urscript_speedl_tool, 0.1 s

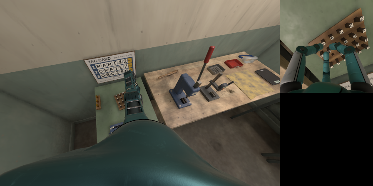R -56 759 439, -12 99 -8, -81 -6 59, 20, tips 0 -19 152, 16 9 152, -16 9 152. Base. Camera 844, 0 84 54, 100 0 0

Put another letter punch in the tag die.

speedl(in_tool([-0.009, -0.020, 0.033, -0.04, -0.19, 0.22]), a=5)
rq_move(220)
set_thumb([0.000, 0.000, 0.000])
set_index([0.000, 0.000, 0.000])
set_middle([0.000, 0.000, 0.000])
set_base([0.000, 0.000, 0.00])
